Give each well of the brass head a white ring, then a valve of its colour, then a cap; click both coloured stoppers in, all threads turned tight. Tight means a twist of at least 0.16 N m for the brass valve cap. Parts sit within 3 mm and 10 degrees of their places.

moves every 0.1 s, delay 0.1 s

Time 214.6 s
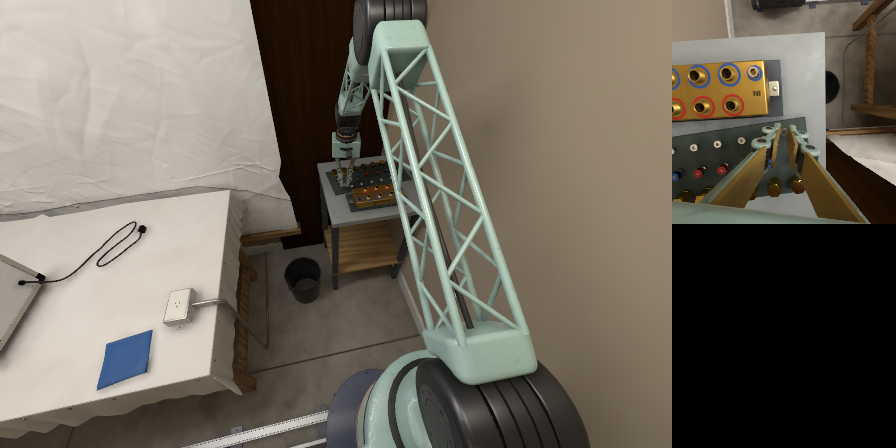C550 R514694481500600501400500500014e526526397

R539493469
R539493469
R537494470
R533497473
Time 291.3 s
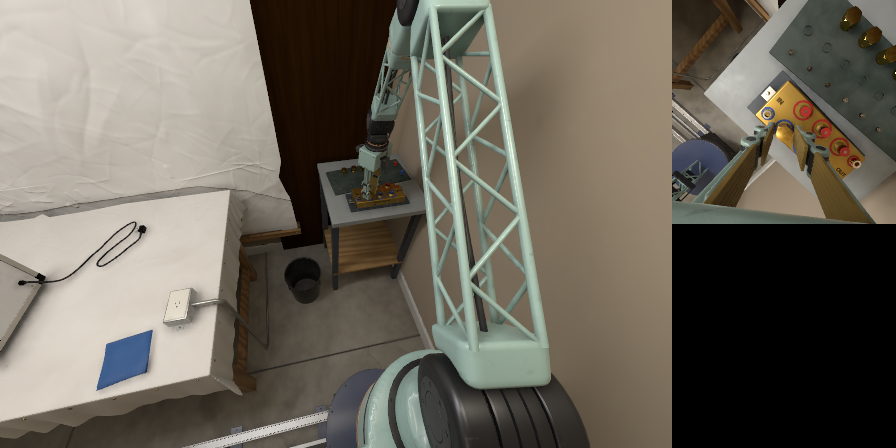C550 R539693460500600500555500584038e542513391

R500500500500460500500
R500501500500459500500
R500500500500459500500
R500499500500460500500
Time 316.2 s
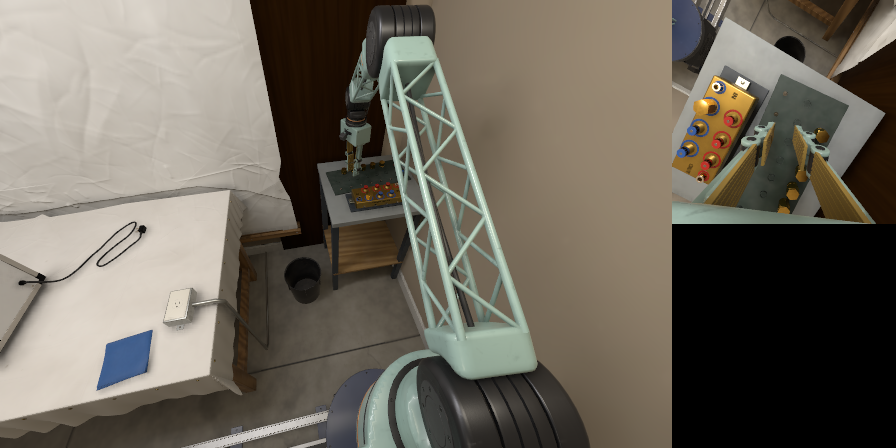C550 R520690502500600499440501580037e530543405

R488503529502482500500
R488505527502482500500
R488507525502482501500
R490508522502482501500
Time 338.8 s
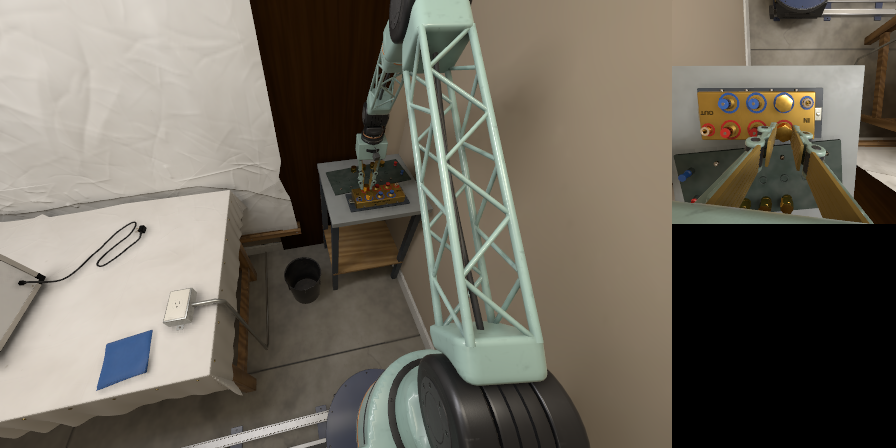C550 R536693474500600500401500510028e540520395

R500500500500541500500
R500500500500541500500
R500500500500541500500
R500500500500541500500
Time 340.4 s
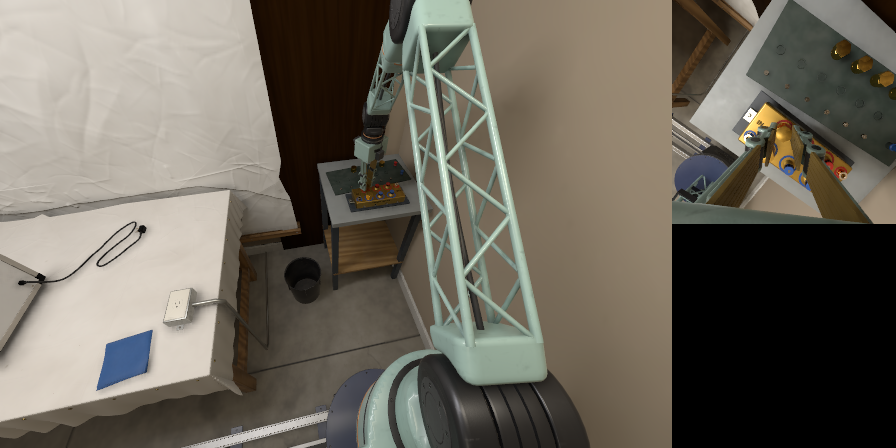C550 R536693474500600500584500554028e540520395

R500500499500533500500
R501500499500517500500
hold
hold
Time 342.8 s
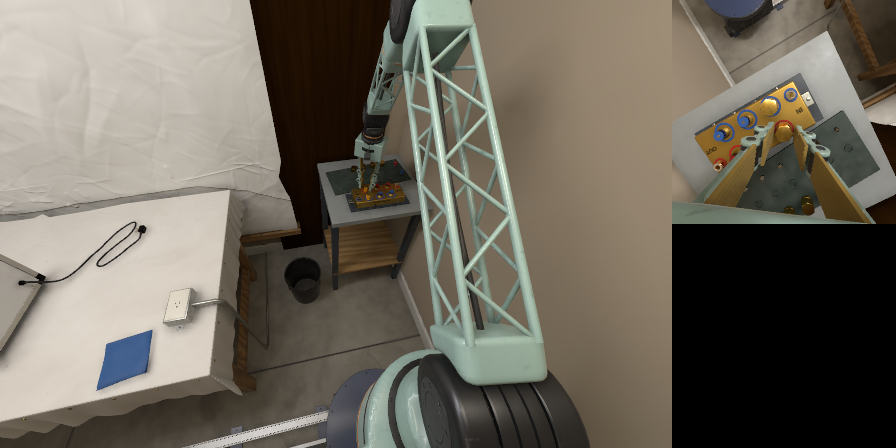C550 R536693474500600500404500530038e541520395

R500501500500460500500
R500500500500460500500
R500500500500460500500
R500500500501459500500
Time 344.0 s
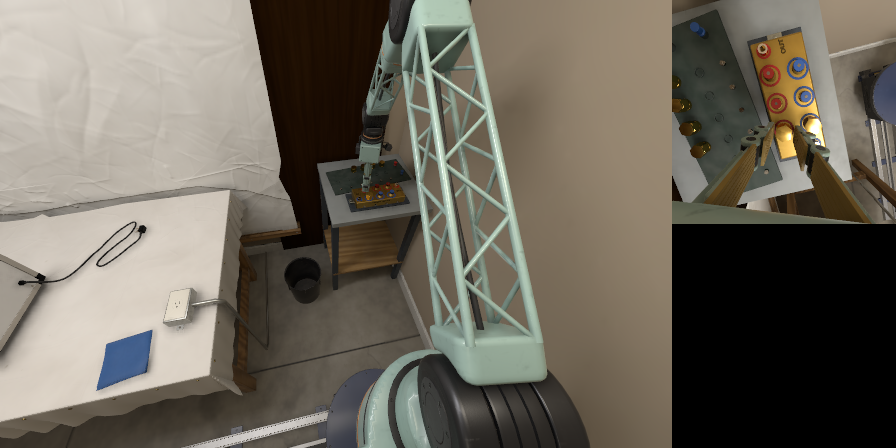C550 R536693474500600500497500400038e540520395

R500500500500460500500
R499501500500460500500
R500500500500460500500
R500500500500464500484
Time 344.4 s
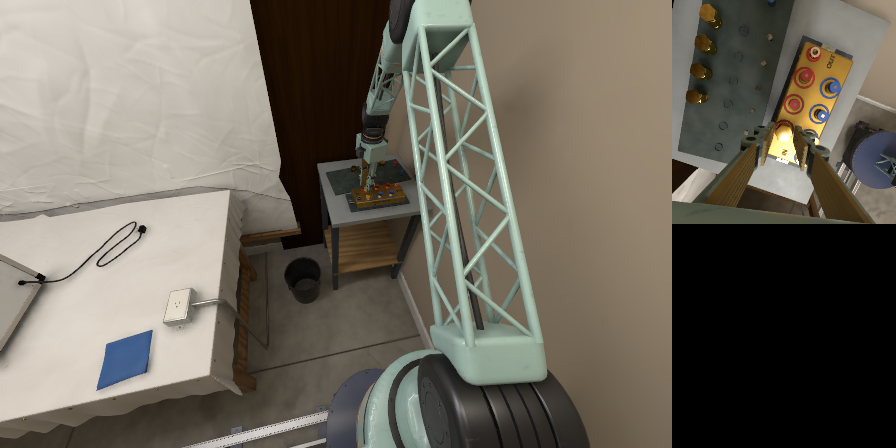C550 R536693474500600500555500416038e540520395

R500500500500478500500
R500500500500496500500
R500500500500518500500
R500500500500534500500
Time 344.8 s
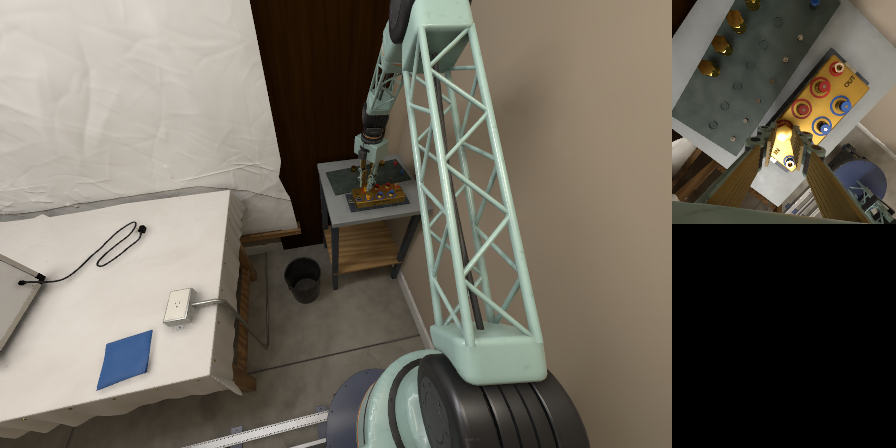C550 R536693474500600500561500421028e540520395

R500500500500540500500
R500500500500541500490
R501500500500540500500
R501500500500540500500
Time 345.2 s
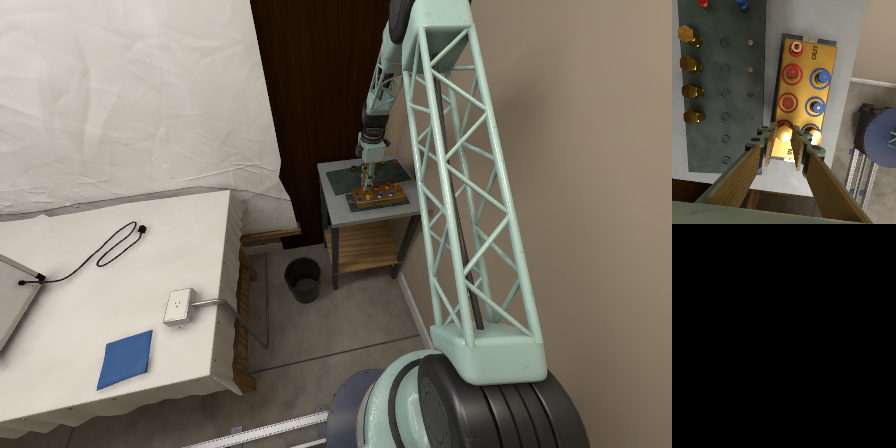C550 R536693474500600500505500400028e540521395

R500500500500540500500
R500500500500540500500
R500500500500540500500
R501500500500539500500
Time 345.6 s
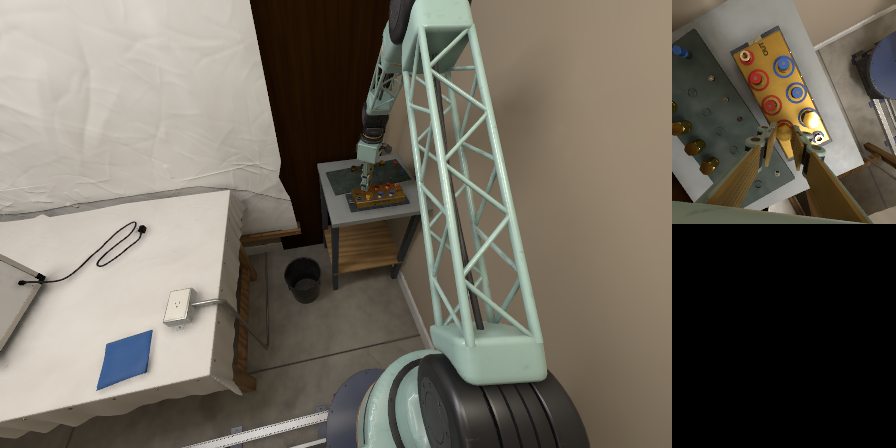C550 R536693474500600500447500415028e540521395

R501500500500539500500
R500500500500540500500
R500500499500540500500
R500500499500540500500
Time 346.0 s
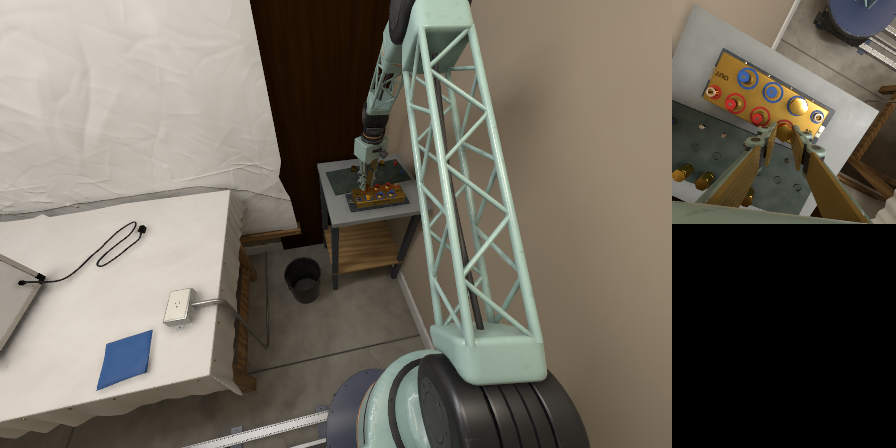C550 R536693474500600500408500460028e540521395

R500500499500540500500
R500500499500540500500
R500500499500540500500
R500500499500540500500
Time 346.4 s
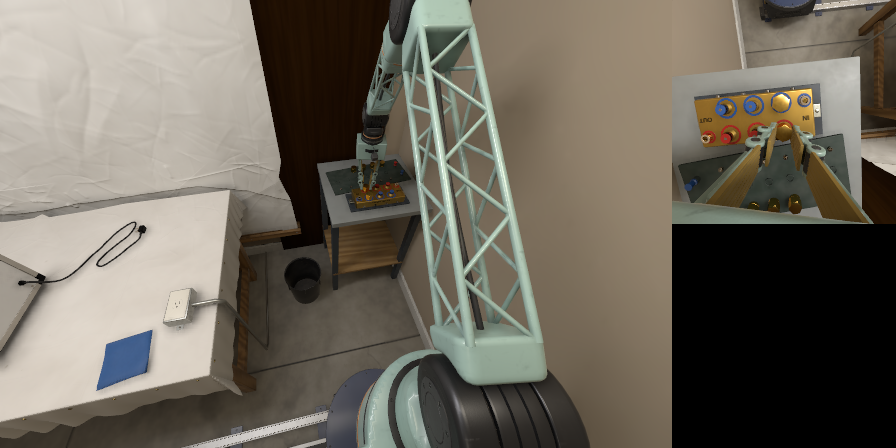C550 R536693474500600500402500520028e540521395

R500500499500540500500
R500500499500540500500
R500500499500540500500
R500500500500539500500
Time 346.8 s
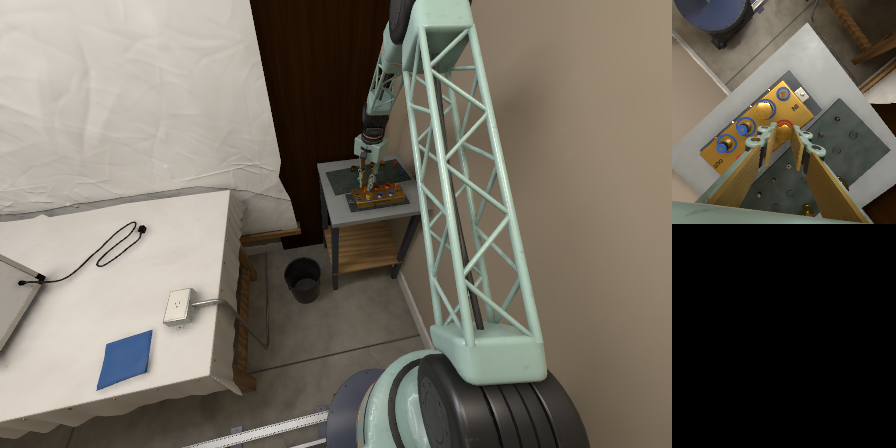C550 R536693474500600500431500572028e540521395

R500500500500540500500
R500500500500540500500
R500500500500540500500
R500500500500540500500
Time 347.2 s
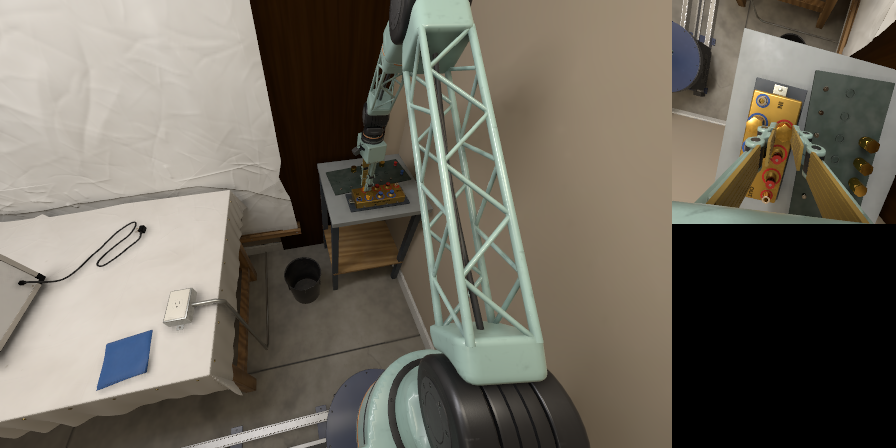C550 R536693474500600500484500599028e541521395

R500500500500539500500
R500500500500532500500
R500500500500524500500
R500500500500519500500
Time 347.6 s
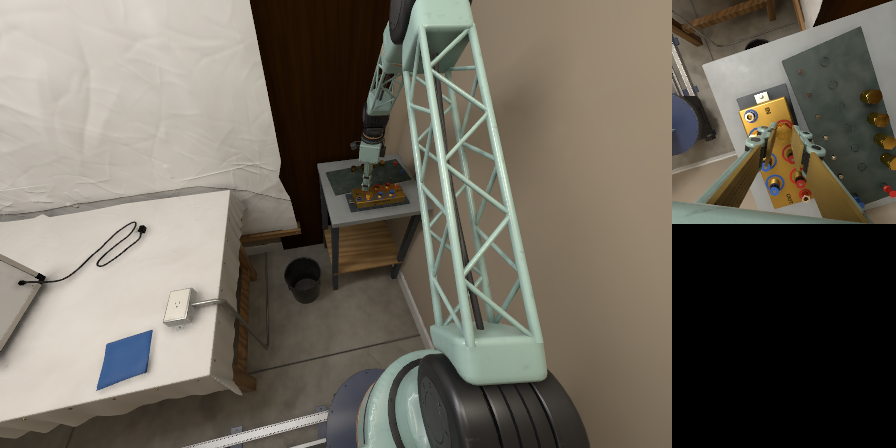C550 R536694474500600500532500595028e540521395

R500500500500517500500
R500500500500517500500
R500500500500517500500
R500500500500513500500
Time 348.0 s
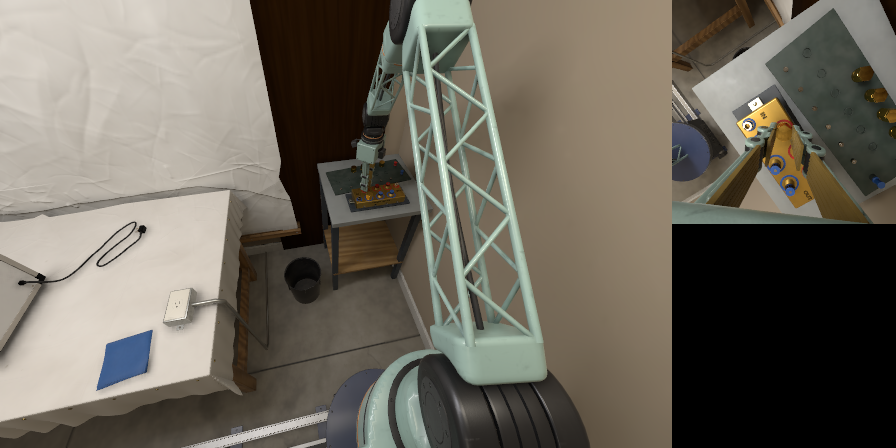C550 R536694474500600500552500585029e540521395

hold
hold
R500500500500503500510
R500500500500503500508
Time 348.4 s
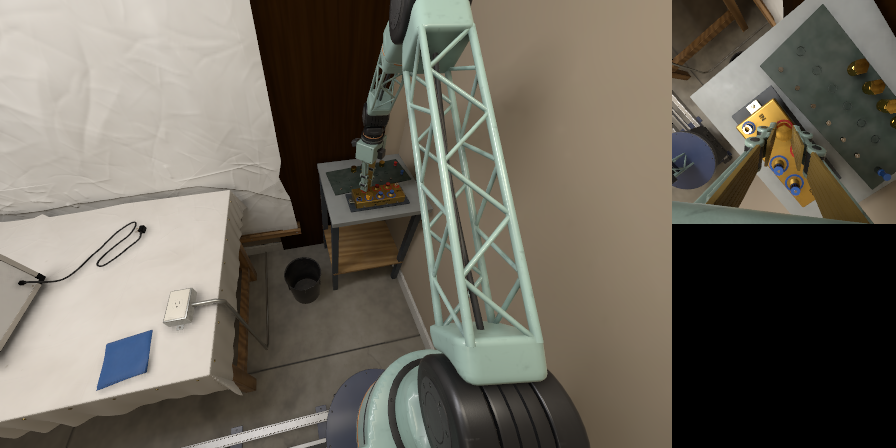C550 R536694474500600500556500583029e540521395

hold
hold
hold
hold
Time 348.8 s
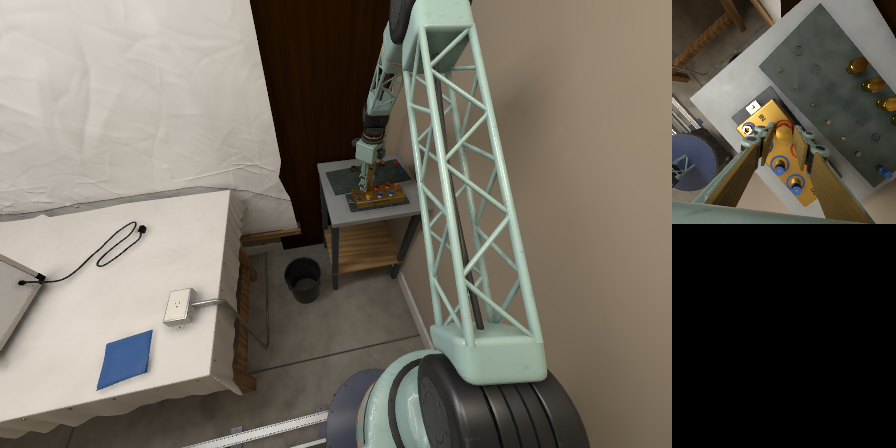C550 R536694474500600500558500582038e540521395

R500498500500492500500
R500495500500484500500
R500490500500481500500
R500487500500481500500
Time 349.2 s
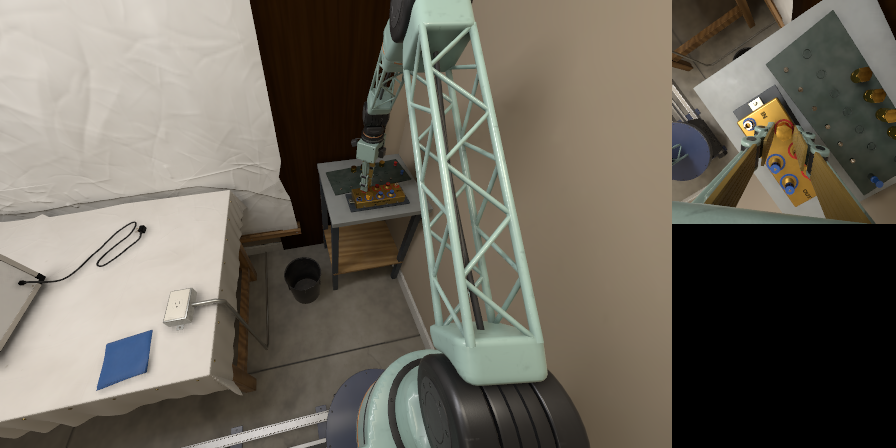C550 R536691474500600500541500591037e541519394

R499488502500481500500
R499491506500482500500
R497495512500482500500
R496498517499481500500
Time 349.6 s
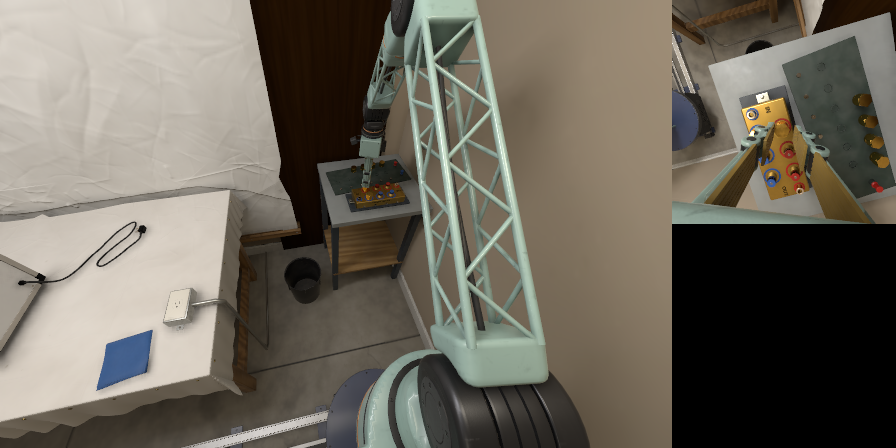C550 R536687476500600501514500599037e540518394

R495500523500481500500
R494502527500481500500
R494503528501482500500
R493503529501482500500
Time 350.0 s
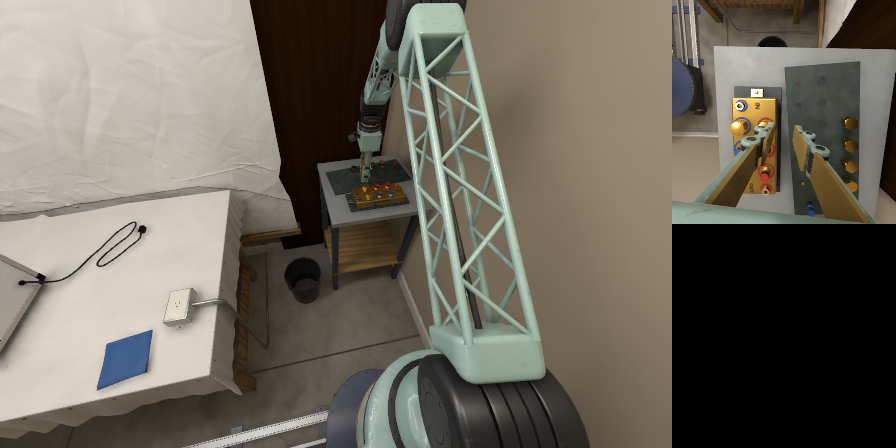C550 R533687487500600499485501599037e539526398

R493503528501481500500
R493503529501481500500
R494504528502482500500
R493504528502482500500
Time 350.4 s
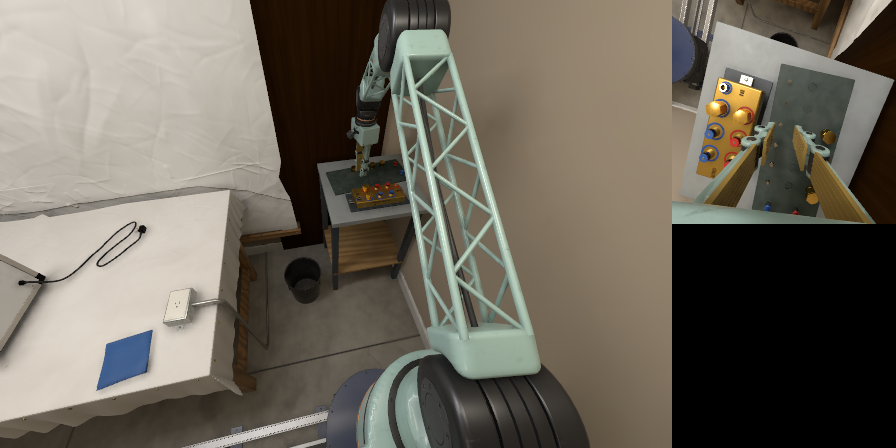C550 R531689499500600499458501591037e537537403

R493503528502481500500
R493504528501481500500
R494504528501482501500
R493505528502482501500
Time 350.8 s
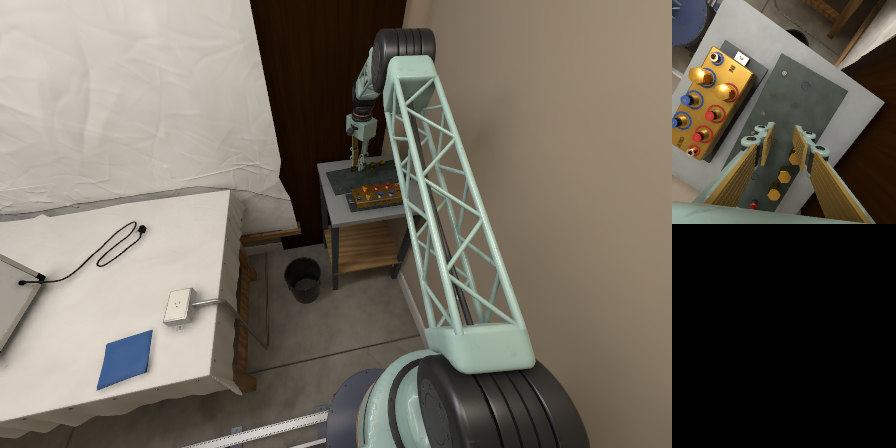C550 R528690512500600498434501575037e536551408

R494507526502481500500
R494507523502481500500
R496509520502481500500
R497510515502482500500
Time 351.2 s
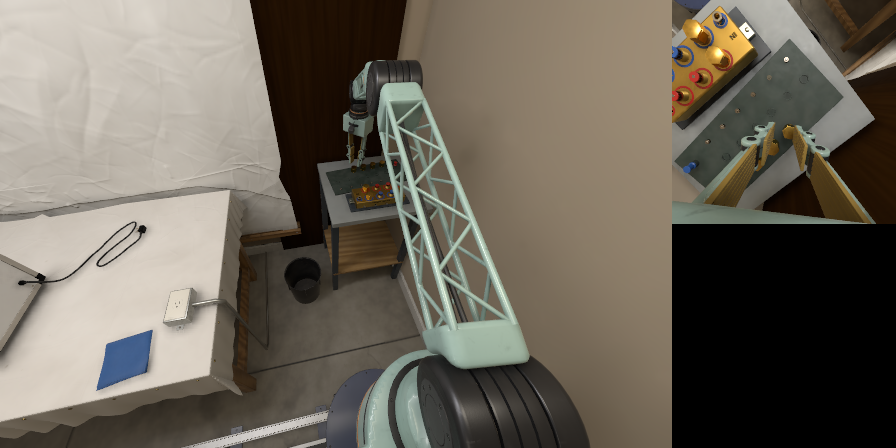C550 R526693521500600499415501553037e534567412

R498511509501482501500
R499511504501482501500
R501508501501485500500
R500504500501490500500
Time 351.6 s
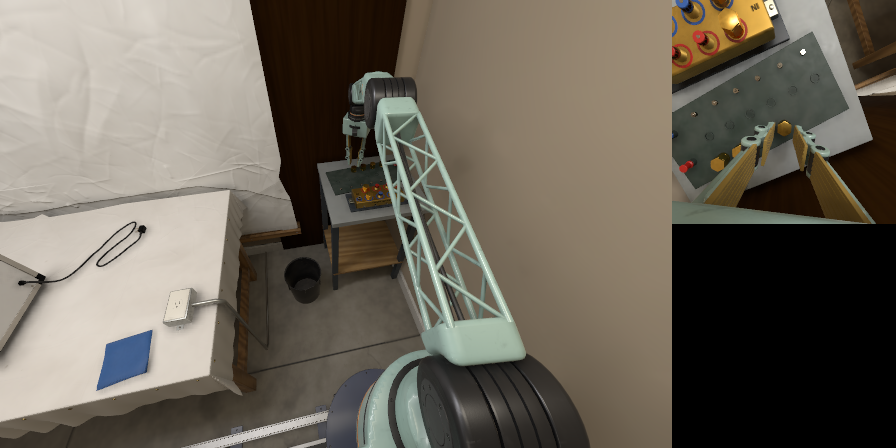C550 R525697524500600499404500529037e534573413

R500502500501495500500
hold
hold
hold
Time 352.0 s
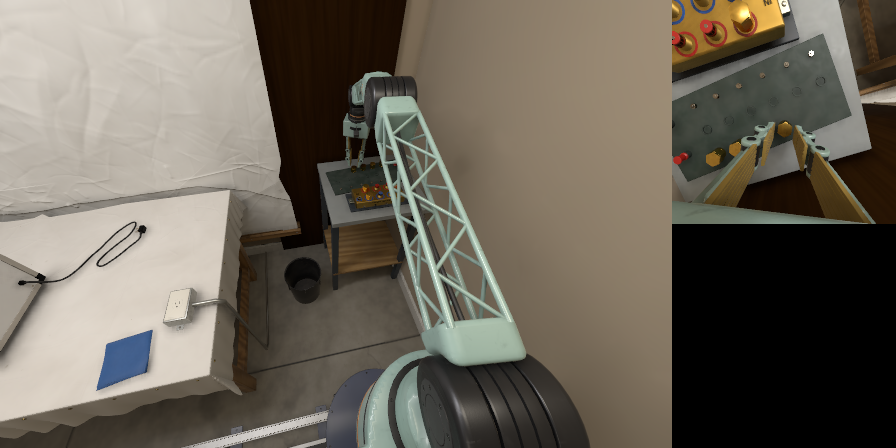C550 R525697524500600500403500525037e534572413

R499505500500499500500
R499510499500498500500
R499513499
R500511500
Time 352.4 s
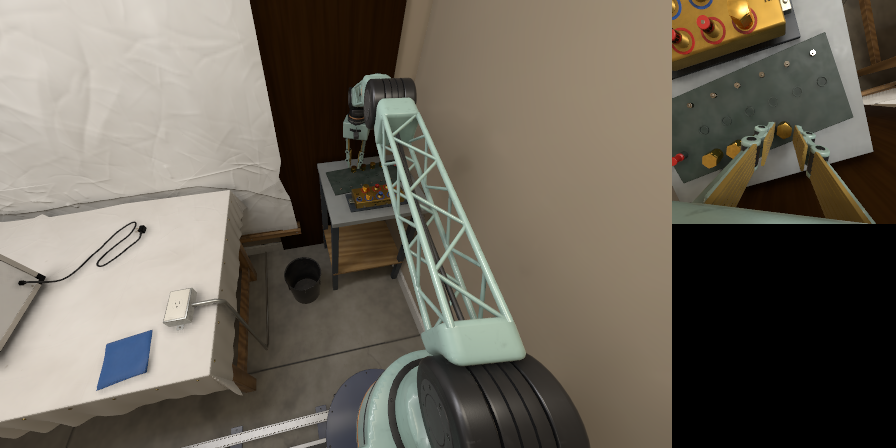C550 R525701523500600500403500523037e534574413

R500508501
R500506501500500500484
R500503500
hold
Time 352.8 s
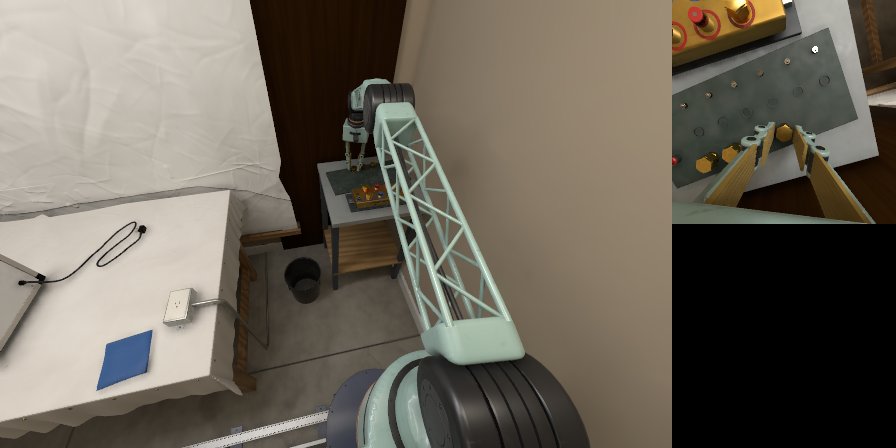C550 R525703524500600500403500523036e534577414

hold
hold
hold
hold
R500493500500493500490
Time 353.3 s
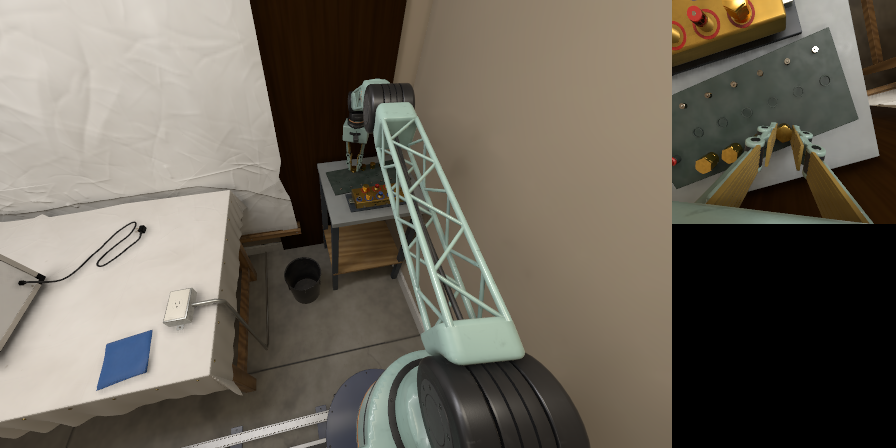C550 R525704523500600500403500523028e534576414

R500485500500486500500
R501475499500483500500
R502472495500483500500
R508475482500483500500
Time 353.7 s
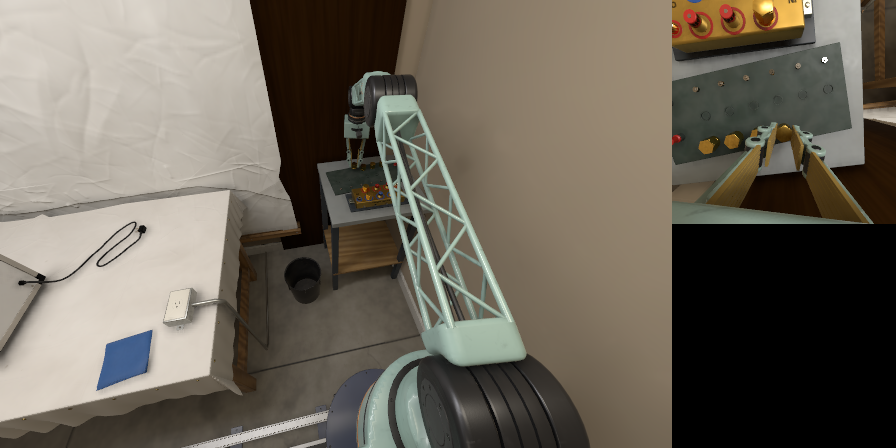C550 R525695523500600501400500500028e534568412

R514480470499483500500
R518486462499483500500
R519489458498483500500
R520491455498483500500
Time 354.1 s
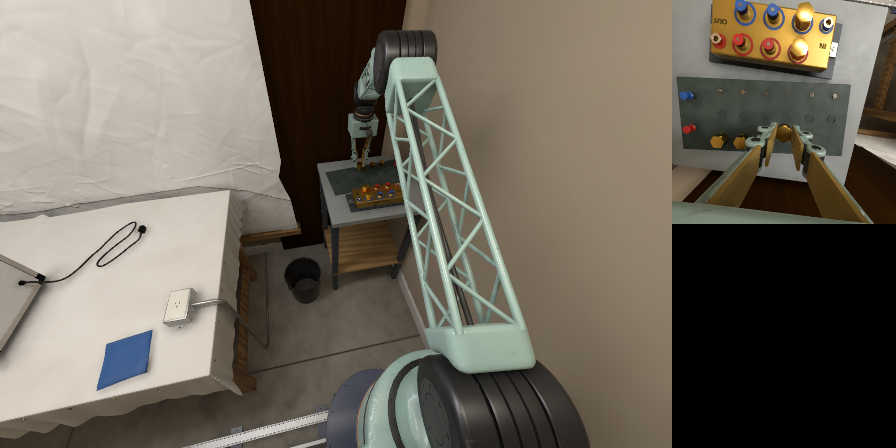C550 R532689508500600502403500474028e538542405

R521492455497483499500
R521493456497483499500
R520493456497483499500
R520492456497483500500
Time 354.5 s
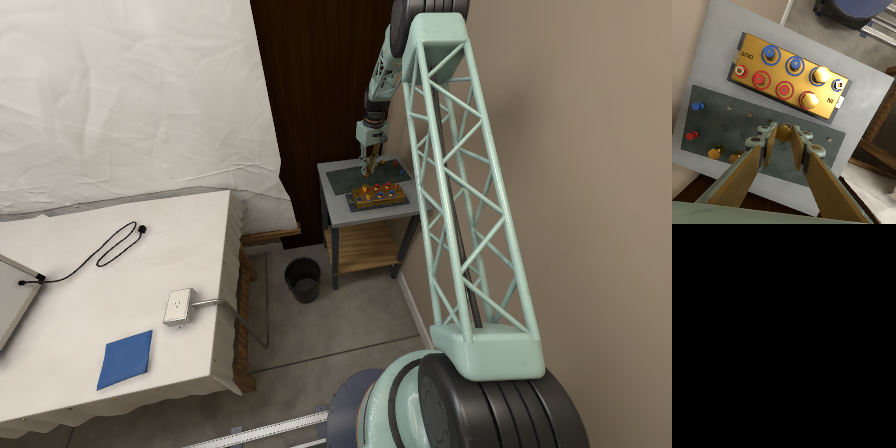C550 R541685488500600503414501450028e543523397

R520492456497483500500
R521494458497483500500
R519496459498483499500
R516501466498483499500
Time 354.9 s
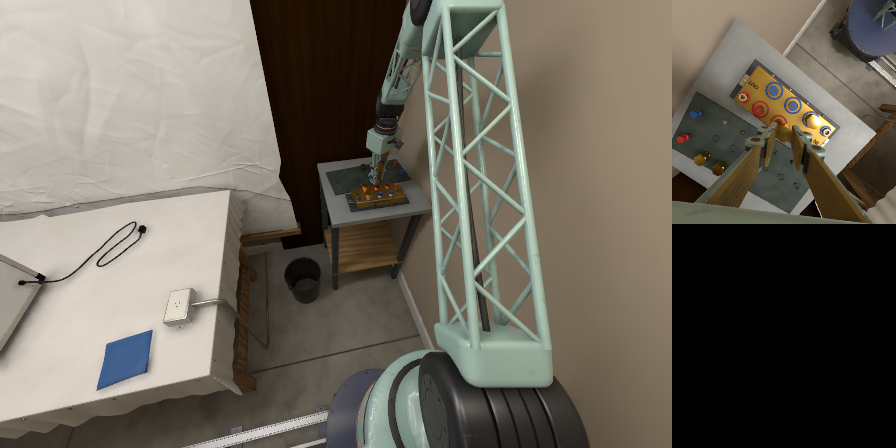C550 R549683470499600502429501429028e549510389

R513507474497483499500
R507510487497486499500
R502511496498490500500
R500506500499495500500
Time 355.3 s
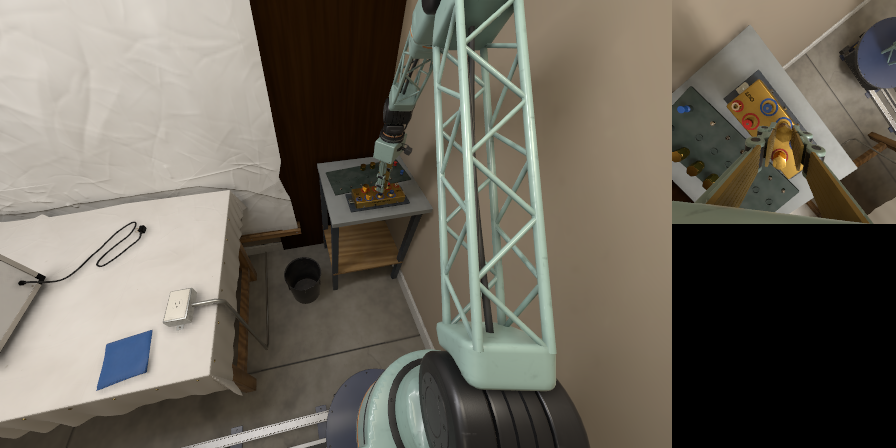C550 R553686462500600500446500416028e551509389

R500502501
hold
hold
R500504500
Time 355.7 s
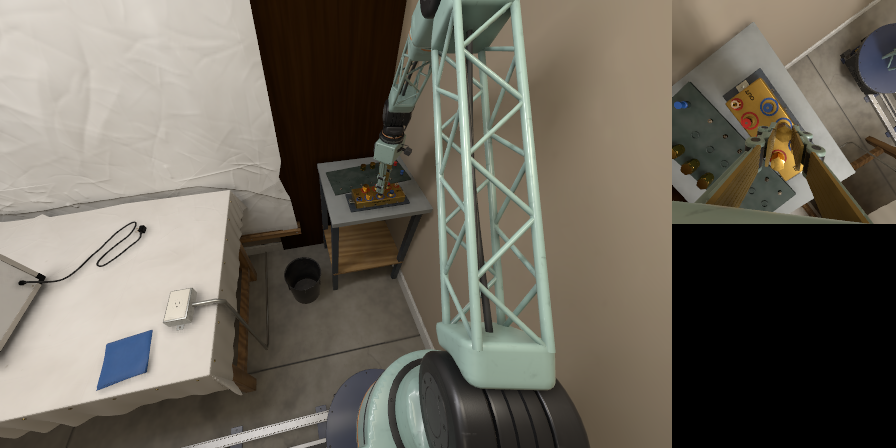C550 R553687462500600500447500415028e551510389

R500508501
R500509501
R500507500
R500504500
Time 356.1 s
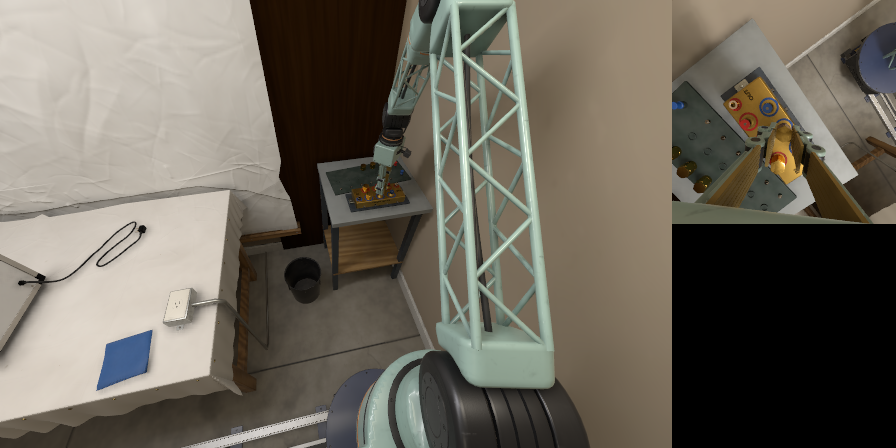C550 R553690463500600500447499415028e551512391

R500504500
R500504499
R500506499
R500508499500500500500
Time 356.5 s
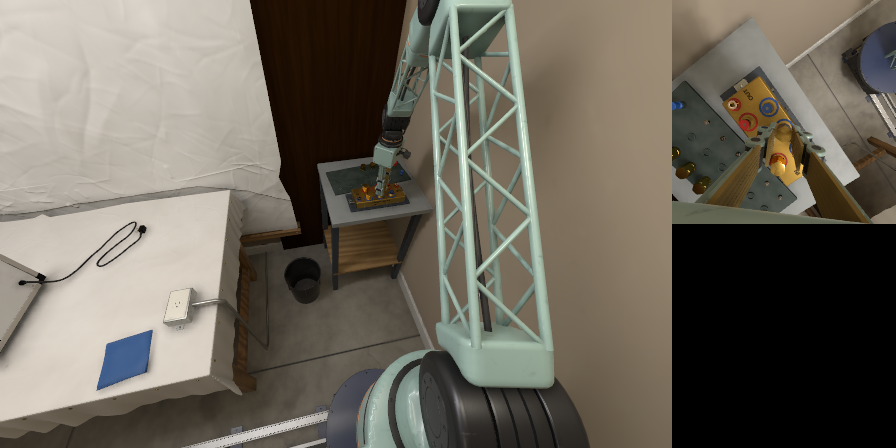C550 R553691463500600500447500415028e551513391

R500509499
hold
hold
R500505499
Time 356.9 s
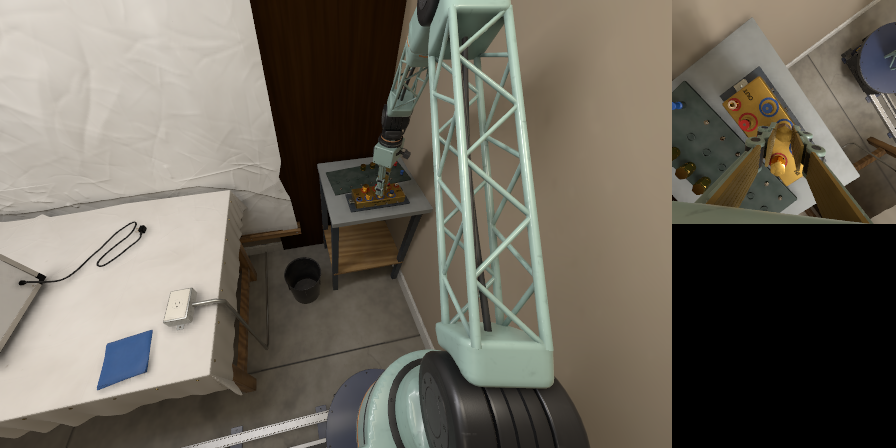C550 R553691463500600500447500415028e551513391

R500501499
R500500499
R501500499
R501502499
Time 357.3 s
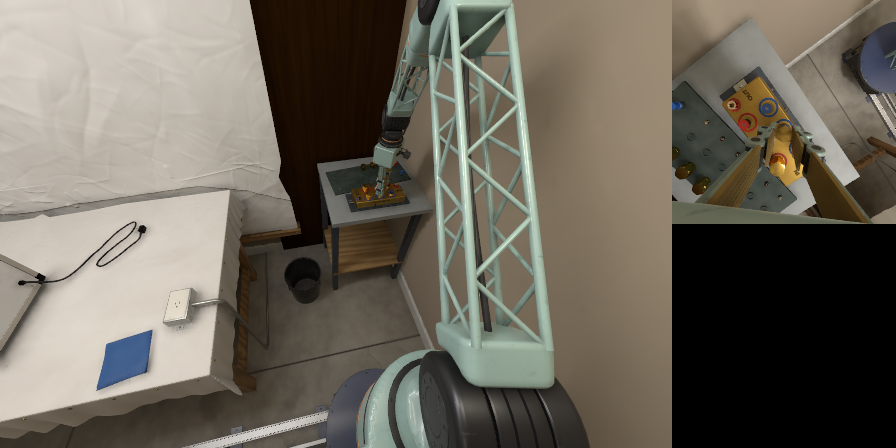C550 R553691462500600500447500415028e551512391

R500505500
R500506500
R500504500
R500502499
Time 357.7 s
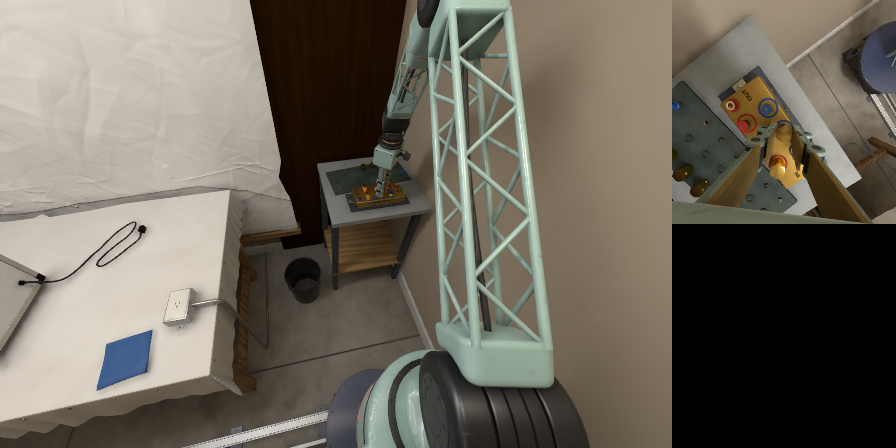C550 R553692463500600500447500415028e551514391

hold
hold
R499501500
R499500500500503500500
R499500500500517500500
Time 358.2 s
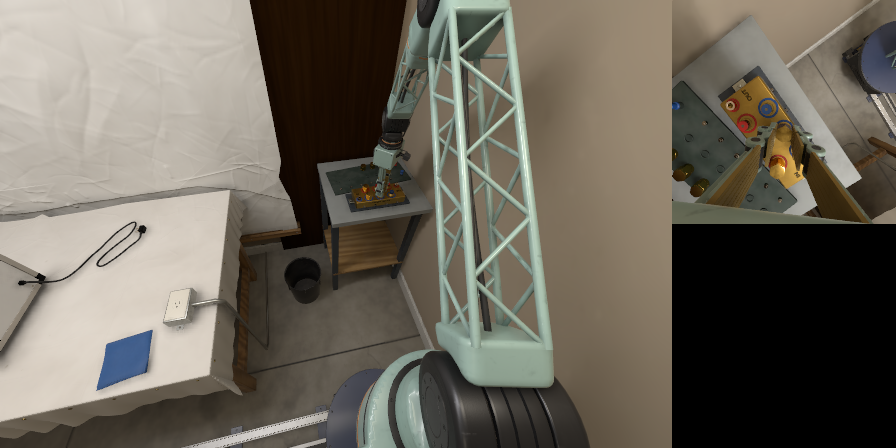C550 R553692463500600500447500415028e551514391

R499500500500532500500
R499500501500539500500
R499500501500540500500
R499500501500540500500
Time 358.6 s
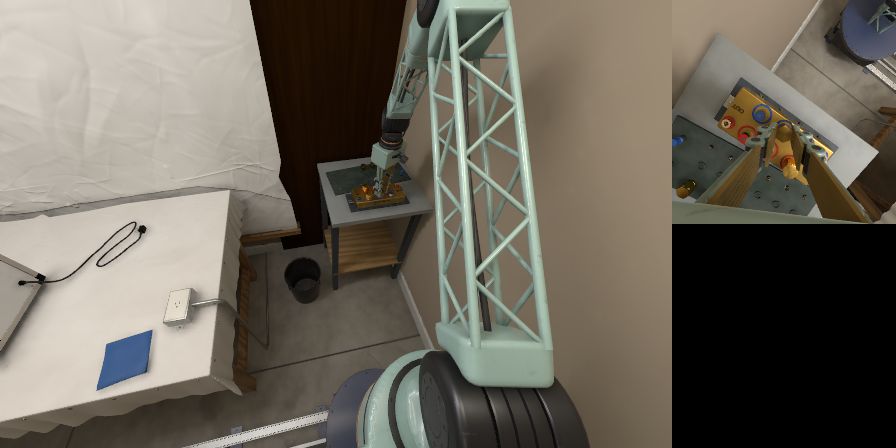C550 R553692463500600500414500449028e551514391

R499500501500540500500
R499500501500540500500
R499500501500541500500
R500500501500541500500
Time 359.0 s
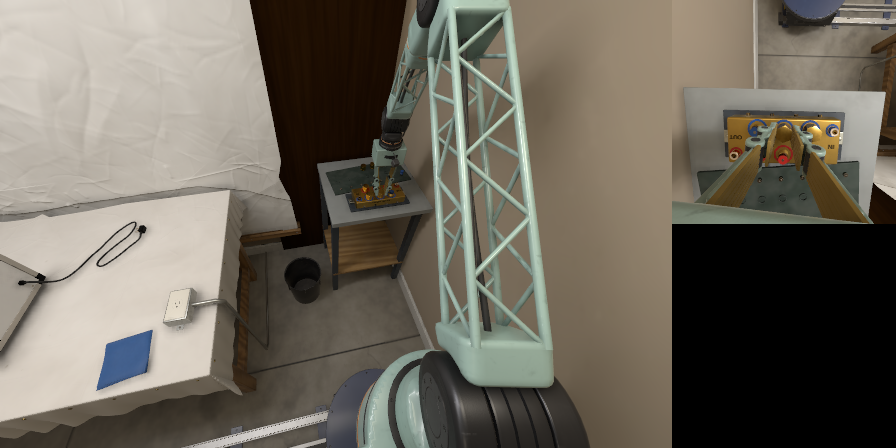C550 R553693462500600500400500507028e551514391

R500500501500540500500
R500500501500540500500
R500500501500540500500
R500500501500540500500
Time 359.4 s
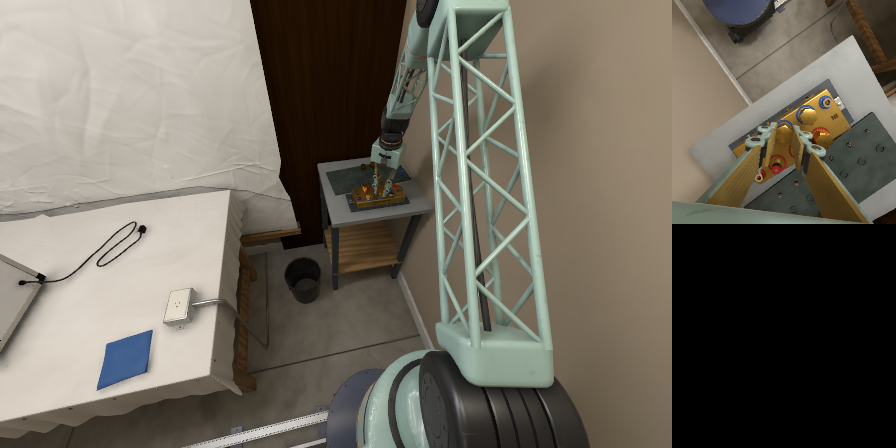C550 R553693463500600500423500564028e551514391

R500500501500540500500
R500500500500540500500
R500500500500540500500
R500500500500540500500
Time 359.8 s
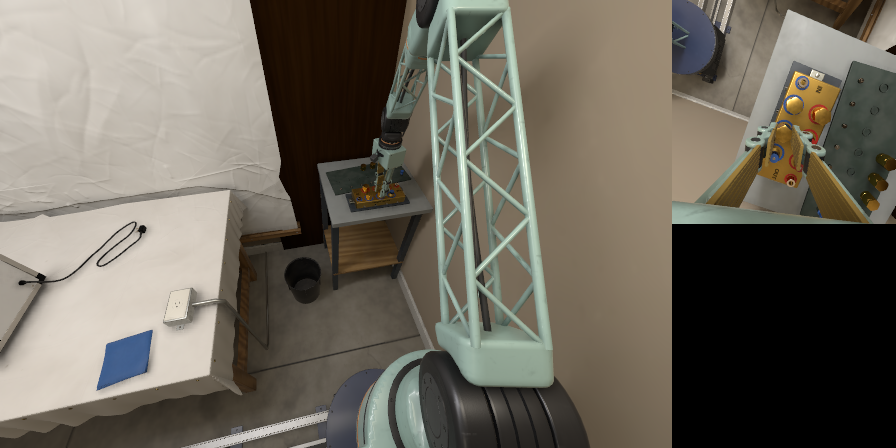C550 R553693463500600500473500596028e551514391

R500500500500540500500
R501500500500541500500
R501500500500540500500
R500500500500540500500
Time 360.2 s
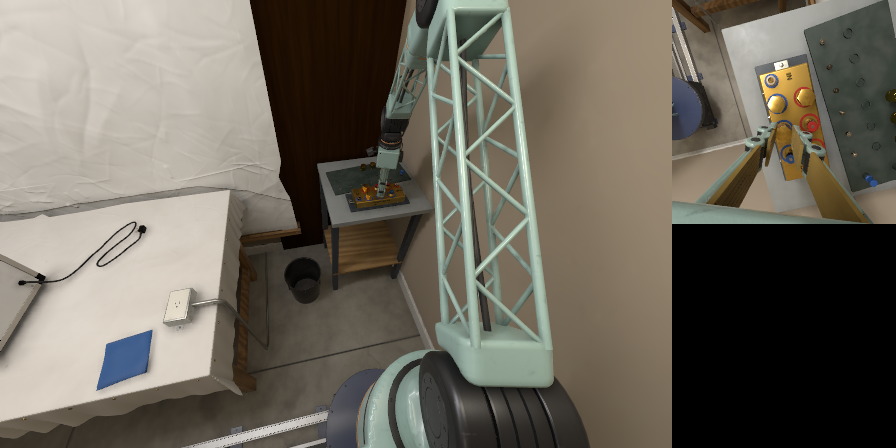C550 R553693463500600500534500594028e551514392

R500500499500540500500
R500500499500540500500
R500500499500540500500
R500500499500540500500
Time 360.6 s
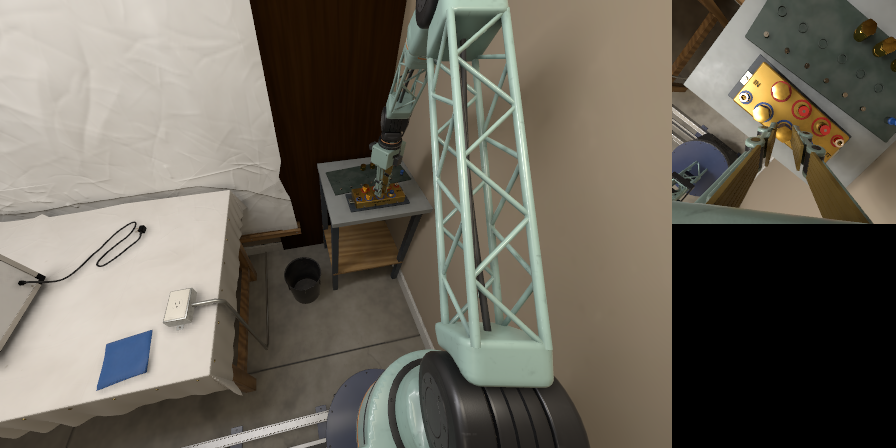C550 R553693463500600500581500558028e551514392

R500500499500538500500
R500500499500523500500
R500500499500508500500
hold
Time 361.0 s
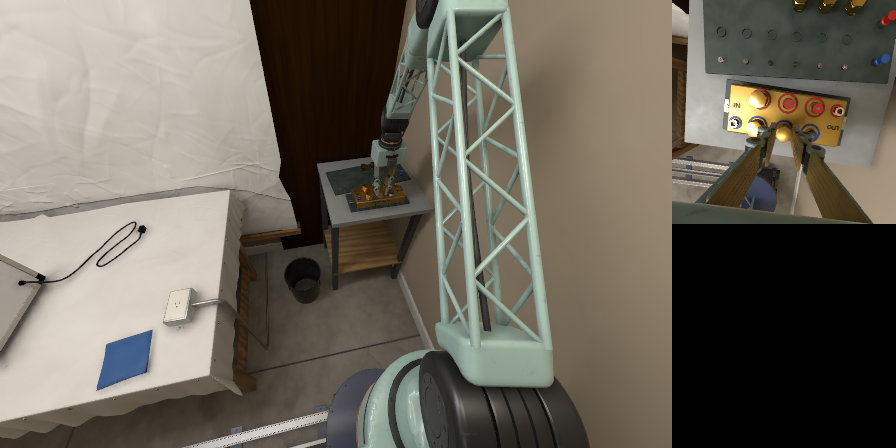C550 R553693463500600500598500518028e551514392

hold
R500500499500498500510
R500500499500494500500
R500500499500480500500
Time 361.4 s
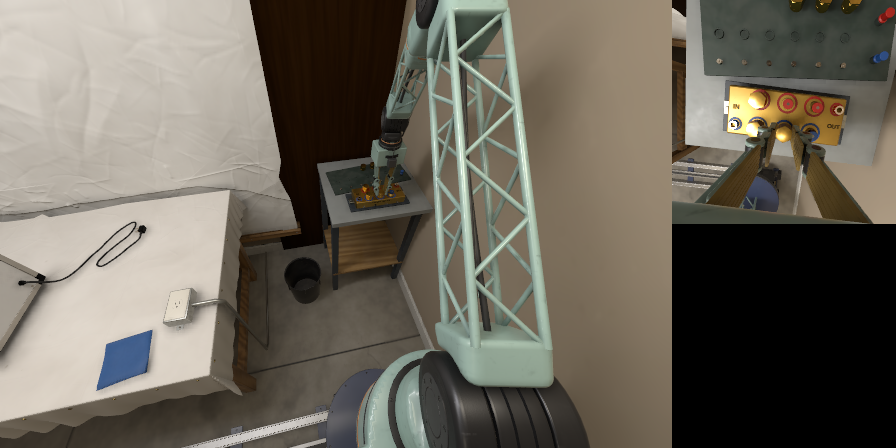C550 R553693463500600500598500520028e551514392

R500500499500466500500
R500500500500460500500
R500500500500460500500
R500500500500460500500
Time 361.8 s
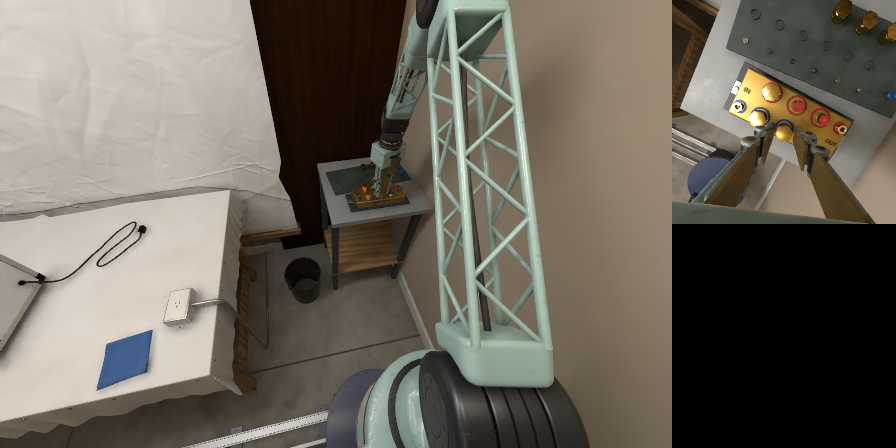C550 R553693463500600500577500564038e551514392

R500500500500460500500
R500500501500459500500
R500500500500459500500
R500500500500460500500
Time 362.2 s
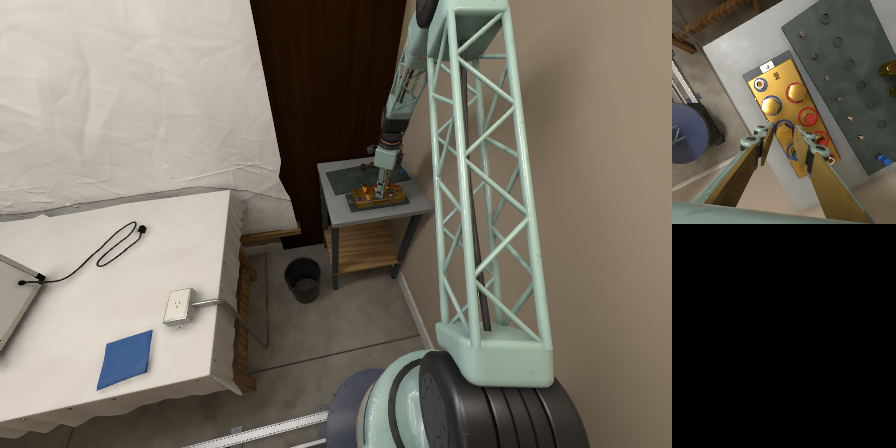C550 R553693463500600500526500597038e551514392

R500500500500460500500
R500500500500460500500
R500500500500460500500
R500500500500460500500
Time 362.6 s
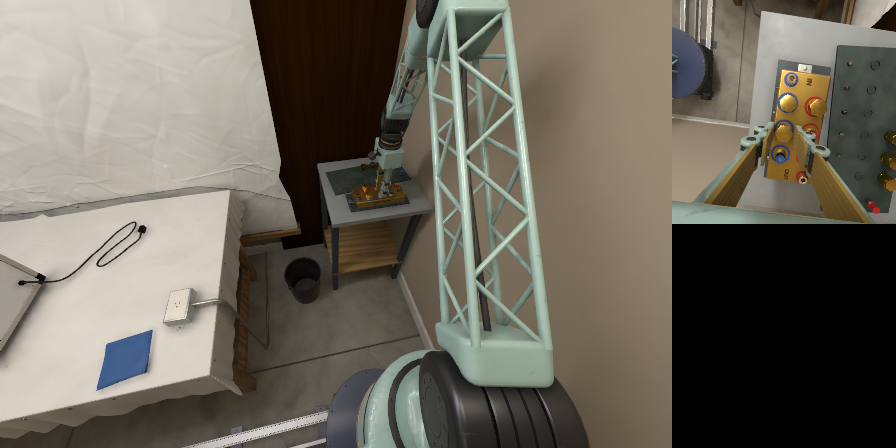C550 R553693463500600500466500594038e551514391

R500500500500460500500
R500500500500460500500
R500500500500460500500
R500500500500460500500
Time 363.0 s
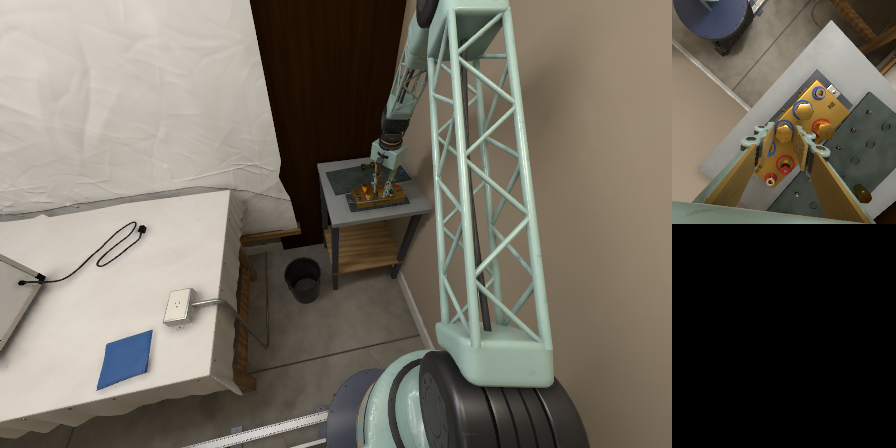C550 R553693463500600500418500557038e551514391

R500500500500460500500
R500500500500460500500
R500500501500460499500
R500500500500460499500
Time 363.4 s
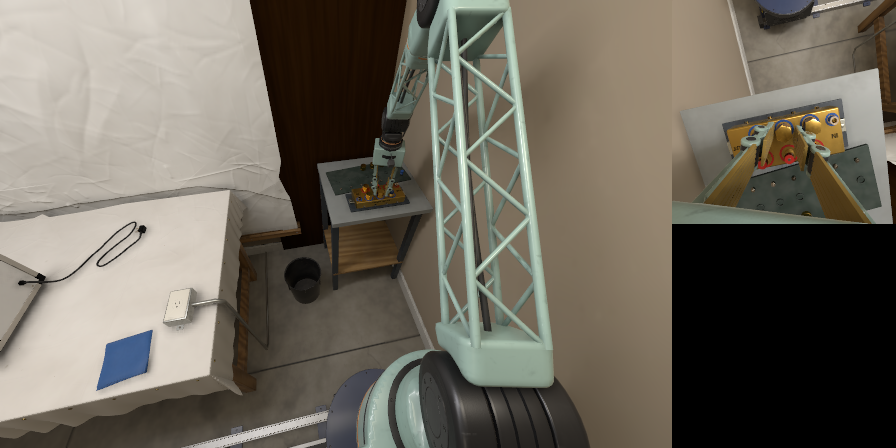C550 R553693463500600500400500500038e551514392

R499500500500460500500
R500500500500459500500
R500500500500459500500
R500500500500460500500
